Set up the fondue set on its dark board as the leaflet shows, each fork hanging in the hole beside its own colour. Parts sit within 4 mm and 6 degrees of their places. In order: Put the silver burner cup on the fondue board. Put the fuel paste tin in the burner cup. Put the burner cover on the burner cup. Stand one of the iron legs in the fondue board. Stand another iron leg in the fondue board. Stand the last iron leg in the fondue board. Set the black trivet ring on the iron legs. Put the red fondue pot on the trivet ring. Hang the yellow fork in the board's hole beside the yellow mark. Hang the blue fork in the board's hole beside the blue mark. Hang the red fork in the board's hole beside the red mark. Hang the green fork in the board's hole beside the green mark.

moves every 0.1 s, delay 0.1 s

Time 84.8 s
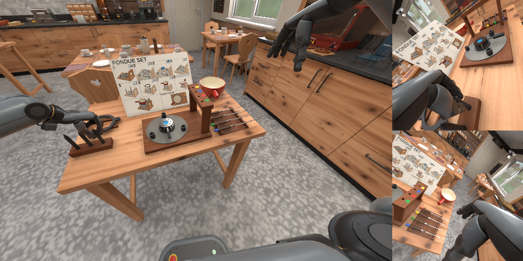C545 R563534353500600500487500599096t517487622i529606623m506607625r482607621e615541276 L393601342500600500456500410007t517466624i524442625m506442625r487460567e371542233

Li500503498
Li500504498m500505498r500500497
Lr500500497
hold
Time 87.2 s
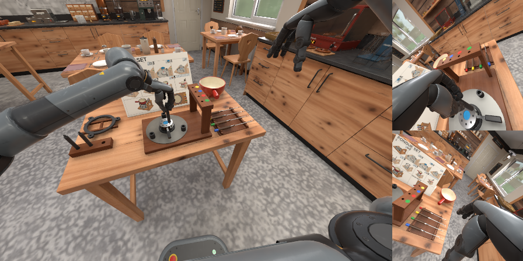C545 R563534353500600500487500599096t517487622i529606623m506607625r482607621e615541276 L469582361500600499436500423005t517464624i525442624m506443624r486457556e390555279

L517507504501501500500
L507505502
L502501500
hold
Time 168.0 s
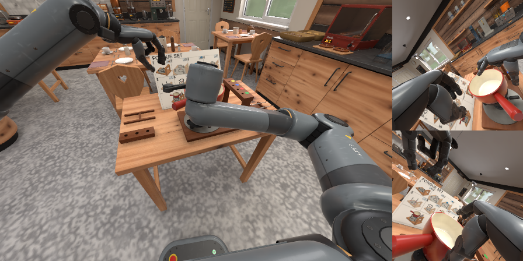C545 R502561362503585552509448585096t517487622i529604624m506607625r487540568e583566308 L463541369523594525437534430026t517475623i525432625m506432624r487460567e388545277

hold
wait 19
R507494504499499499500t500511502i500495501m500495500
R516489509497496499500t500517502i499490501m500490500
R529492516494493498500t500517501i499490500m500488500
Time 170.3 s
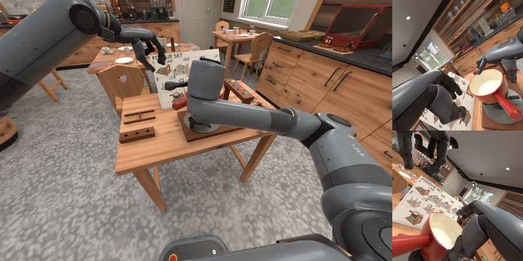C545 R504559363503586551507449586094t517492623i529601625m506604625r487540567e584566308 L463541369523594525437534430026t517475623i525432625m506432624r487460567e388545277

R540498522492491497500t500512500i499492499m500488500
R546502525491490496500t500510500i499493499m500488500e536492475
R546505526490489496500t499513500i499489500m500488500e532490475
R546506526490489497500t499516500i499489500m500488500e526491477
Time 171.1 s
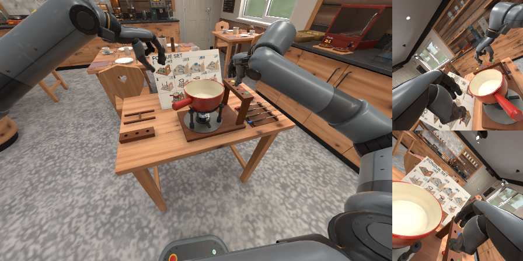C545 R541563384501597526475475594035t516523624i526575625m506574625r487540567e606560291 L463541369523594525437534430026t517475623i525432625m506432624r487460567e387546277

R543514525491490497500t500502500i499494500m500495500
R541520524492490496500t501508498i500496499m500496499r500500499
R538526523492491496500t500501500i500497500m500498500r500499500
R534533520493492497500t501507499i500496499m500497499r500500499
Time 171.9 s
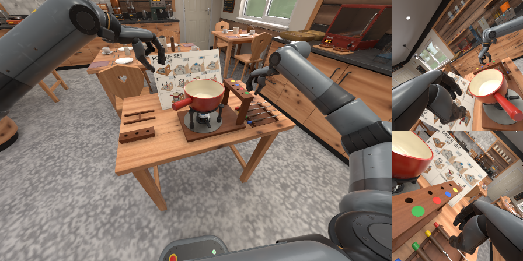C545 R572588401505600504451499587024t517527623i525567624m506568624r487540567e603562294 L463541369523594525437534430026t517475623i525432625m506432624r487460567e387546277

R504545502r500500499
R502535501e501510497
R501523500
R500511499
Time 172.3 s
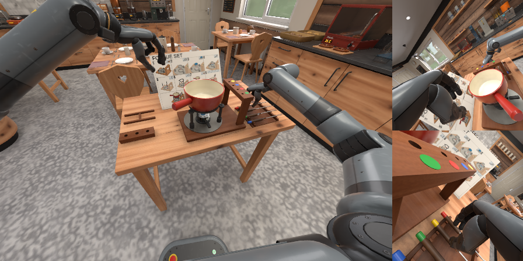C545 R574606402506600503450500587026t517526623i525568625m506568624r487540567e602568294 L463541369523594525437534430026t517475623i525432625m506432624r487460567e387546277

hold
hold
hold
hold
R500510501500499500500
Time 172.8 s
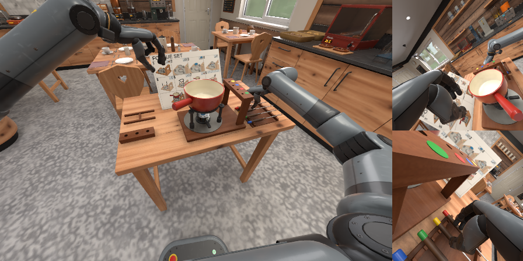C545 R574608402506600504450500587026t517526623i525568625m506568624r487540566e602569293 L463541369523594525437534430026t517475623i525432625m506432624r487460567e388546277

R499519502
R499522501
R499519501
R500510500
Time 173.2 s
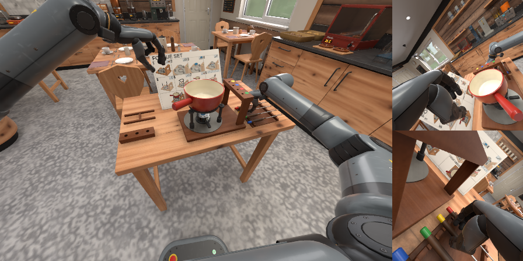C545 R573615402506600504450500586026t517526623i525568625m506568624r487540566e601572293 L463541369523594525437534430026t517475623i525432625m506432624r487460567e388546277

R500504499
hold
Rt500502500i500498500m500499501
Rt500504500i500495500m500497501
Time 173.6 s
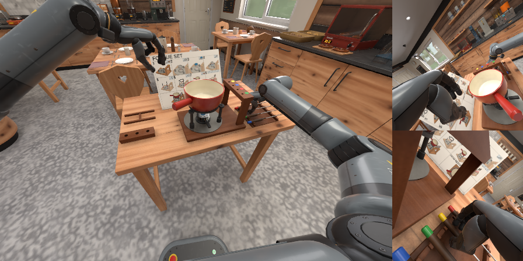C545 R573616403506600505450499586025t517526623i525568625m506567624r487540566e601573293 L463541369523594525437534430026t517475623i525432625m506432624r487460567e388546277

Rm500497501
Rt500504500i500495500m500496500
Rt500503500i500495500m500495500
Rt500503500i500495500m500495500
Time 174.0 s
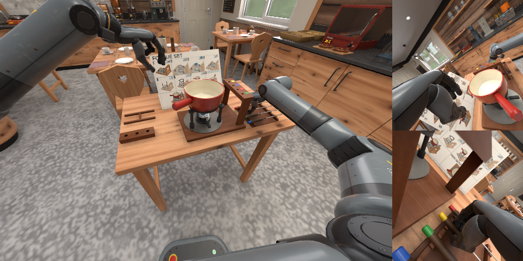C545 R573617402506600504450500586016t517530623i525562625m506562624r487540566e601573293 L463541369523594525437534430026t517475623i525432625m506432624r487460567e387546277

R500499500t500503500i500495500m500495500
Rt500499500i500500499m500495500
Ri500501499m500495500
Rm500495500
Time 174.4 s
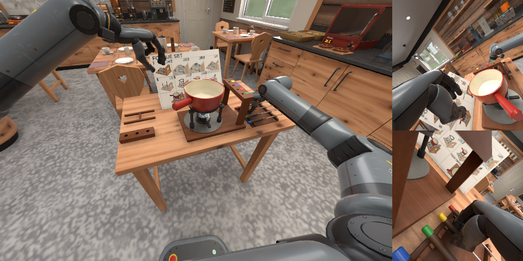C545 R574617402506600504450500586012t517530624i525560625m506556625r487540566e601573293 L463541369523594525437534430026t517475623i525432625m506432624r487460567e388546277

Rt500506499i500496500m500500499
Rt501511498i499494499m500499498r500500497
hold
Rm500497498r500500497
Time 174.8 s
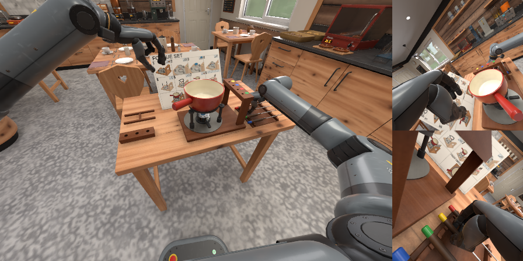C545 R574617402506600504450500586010t517531624i525559625m506556624r487540565e601573293 L463541369523594525437534430026t517475623i525432625m506432624r487460567e388546277

Rr500500497
Rr500500497
Ri500495499
R500498500r500500497
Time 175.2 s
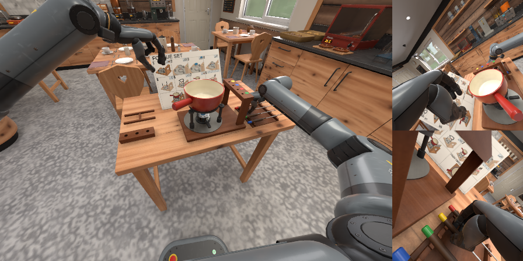C545 R574617402506600504450500586010t517532624i525559625m506556624r487540561e601573293 L463541369523594525437534430026t517475623i525432625m506432624r487460567e388546277

R500488500
R500476500
R500463499r500501498
R500453499
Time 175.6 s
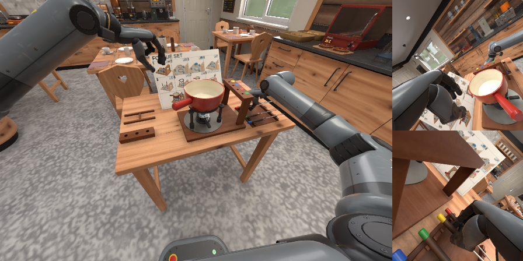C545 R574610402506600504450500586010t517532624i525559625m506556624r487540559e601571293 L463541369523594525437534430026t517475623i525432625m506432624r487460567e387546277

R500449498499500501500
R500447497499500503500t501508498r500501499
R499448495499501505500
R499448493499501508500e502479502
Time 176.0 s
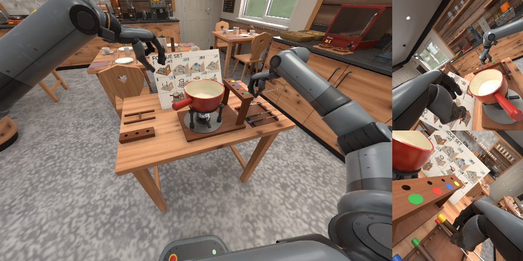C545 R573587401503600503450499587010t517532624i525559625m506556624r487542557e602563295 L463541369523594525437534430026t517475623i525432625m506432624r487460567e388546277

R500449490498501511500
R500451487497501514500
R500459485496502516500
R500468485496502517500
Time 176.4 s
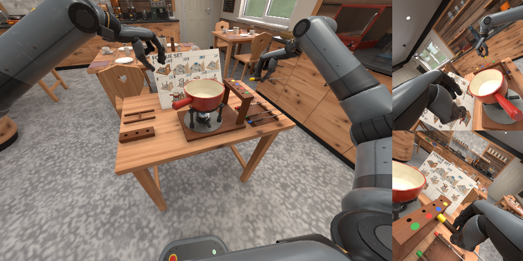C545 R573565397485599500453493588010t517532624i525559625m506556624r487542557e603555295 L463541369523594525437534430026t517475623i525432625m506432624r487460567e388545277

R500476485496502517500
R499480486496502517500
R498483488497502518500
R497484491497502518500
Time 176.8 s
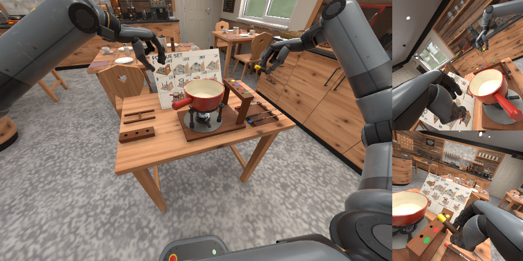C545 R571554390460591495458486590010t517532624i525559625m506556624r487542557e606554292 L463541369523594525437534430026t517475623i525432625m506432624r487460567e388545277

R496484495496502518500
R495484499496502518500
R493484503496502517500
R492484506496502517500
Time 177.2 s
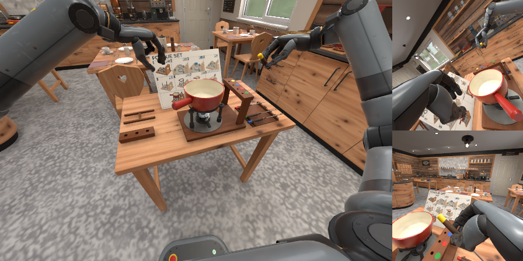C545 R569547388436577493466481592010t517532624i525559625m506556624r487542557e607556290 L463541369523594525437534430026t517475623i525432625m506432624r487460567e388545277

R491484509497502518500
R489484512497502518500
R488484516497502518500
R487485520496503517500
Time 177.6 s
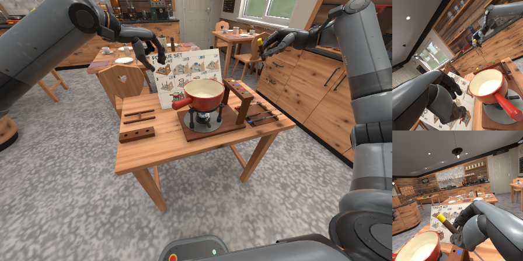C545 R564539393418556491475478594010t517532624i525559625m506556624r487542557e603558294 L463541369523594525437534430026t517475623i525432625m506432624r487460567e388545277

R485485522496503517500e485498514
R484485523497502518500i500494498m500497499r500501499
R482485523497502518500
R479487523497503517500
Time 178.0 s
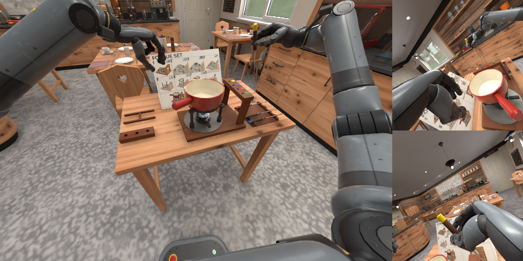C545 R556531403405532491484477596010t516532624i525559625m506556624r486543556e596558301 L463541369523594525437534430026t517475623i525432625m506432624r487460567e388545277

R475489520497503516500
R473492516497502515500
R475498508498502510500
R480503500499501504500
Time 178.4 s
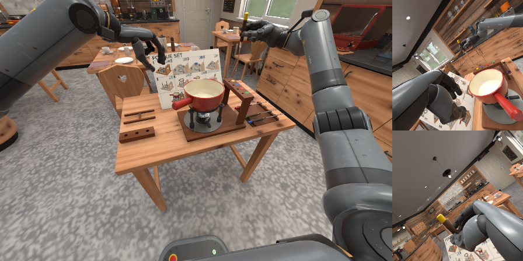C545 R545527411401509494492479597010t516532624i525559625m506557625r486543556e588559306 L463541369523594525437534430026t517475623i525432625m506432624r487460567e388545277

R490503497
R497500498
hold
hold
hold
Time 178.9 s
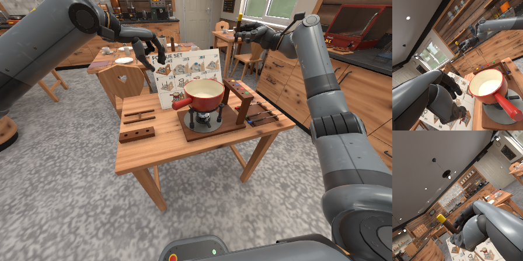C545 R541527410400507494493479598010t516532624i525559625m506557625r486543556e588563306 L463541369523594525437534430026t517475623i525432625m506432624r487460567e388545277

R500503496
R500505492
R500504491
R500503492
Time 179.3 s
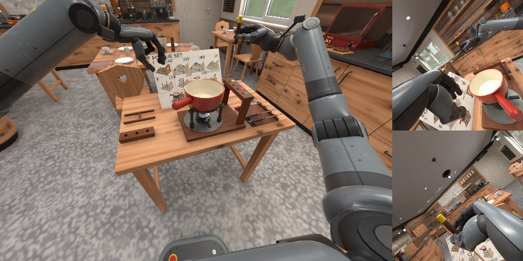C545 R541529408400507494493479598010t516532624i525559625m506557625r486543556e589565304 L463541369523594525437534430026t517475623i525432625m506432624r487460567e388545277

R499503495
hold
hold
hold
hold
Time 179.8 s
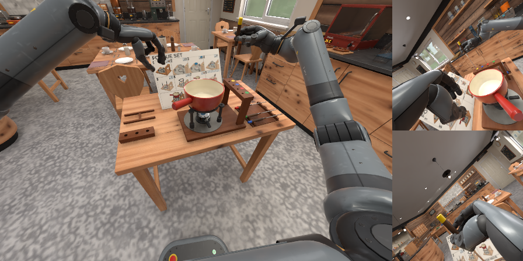C545 R541530407400507494493479598010t516532624i525559625m506557625r486543556e591567303 L463541369523594525437534430026t517475623i525432625m506432624r487460567e388545277

R500502500
R500505501t503508498
R500507501
R500506500
R500506500
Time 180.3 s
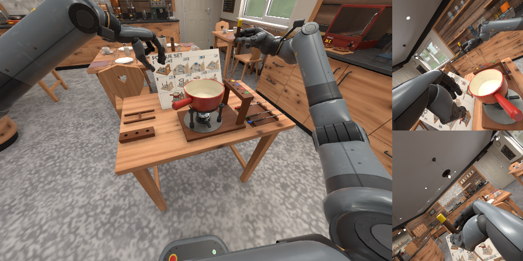C545 R541532407400507494493479598010t517532624i525559625m506556625r486543556e591568303 L463541369523594525437534430026t517475623i525432625m506432624r487460567e388545277

R500507501
Rt499507498
hold
Rt497507498
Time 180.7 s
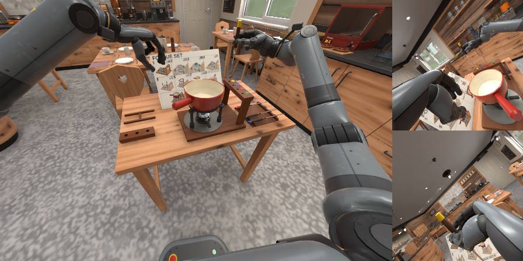C545 R541533407400507494493479597009t520532624i525559625m506556625r486543556e591569303 L463541369523594525437534430026t517475623i525432625m506432624r487460567e388545277

hold
hold
R500498501e502495500
R501492501t497507498
R501488500
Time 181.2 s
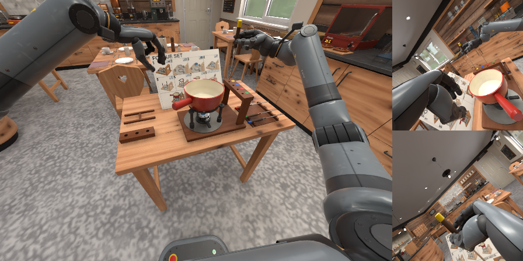C545 R541532407400507494493479598009t518532624i524558625m506557625r486543556e591568303 L463541369523594525437534430026t517475623i525432625m506432624r487460567e388546277

R500488499
R500493499
R500497500
hold
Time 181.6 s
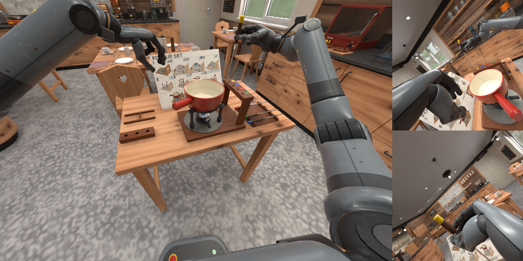C545 R541529407400507494493479598009t516532623i524557624m506557625r486543556e591566303 L463541369523594525437534430026t517475623i525432625m506432624r487460567e388545277

hold
hold
R500500502497500500500
R501500505493500500500
R502500507490500499500
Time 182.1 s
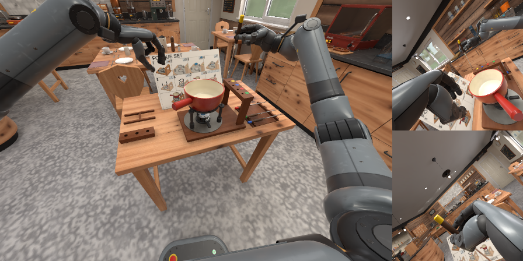C545 R541529408400507494493481598009t516532623i524557624m506557625r486543556e591565304 L463541369523594525437534430026t517475623i525432625m506432624r487460567e388545277

R502501508488500499500
R502500506490501499500
R501500504493501499500
R501499502
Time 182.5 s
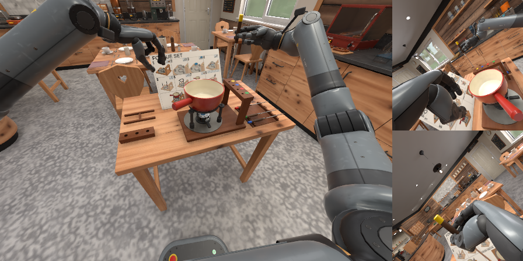C545 R542529411400507493493497600009t516532623i524557624m506557625r486543556e589560305 L463541369523594525437534430026t517475623i525432625m506432624r487460567e388545277

R500500501499500500500
R500500500
hold
hold
R499504499
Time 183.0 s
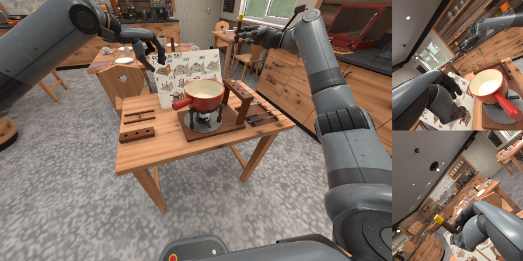C545 R542529411400507493493500600009t516532623i524557624m506557625r486543556e589559306 L463541369523594525437534430026t517475623i525432625m506432624r487460567e388545277

R499509498
R500511499
R500509500
R499508500
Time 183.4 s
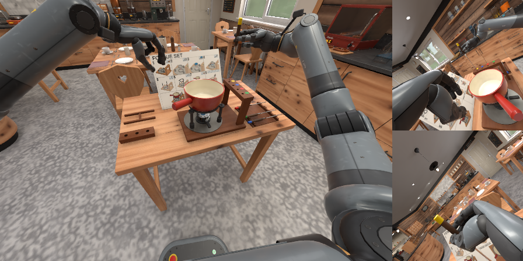C545 R542532411400507493493500600009t516532623i524557624m506557625r486543556e590561305 L463541369523594525437534430026t517475623i525432625m506432624r487460567e388545277

R499507499
R500504499
hold
hold
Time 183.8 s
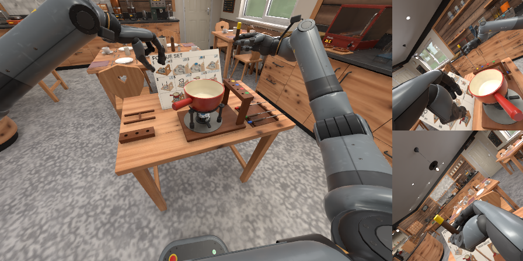C545 R542535411400507493493500600009t516532623i524557624m506557625r486543556e590563304 L463541369523594525437534430026t517475623i525432625m506432624r487460567e388545277

R500500500
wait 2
R500510500
R500520500t501507498m500495498
R501529500
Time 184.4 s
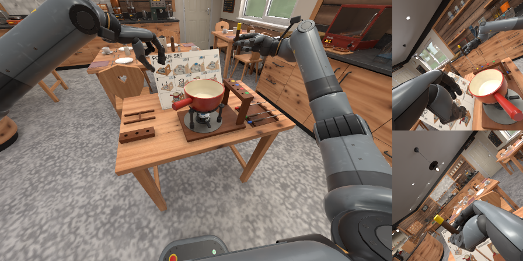C545 R542537411400507493493500600009t516532623i524557624m506557625r486543556e590564304 L463541369523594525437534430026t517475623i525432625m506432624r487460567e388545277

R501534500e503514495
R500538500
R500537500
R500537500
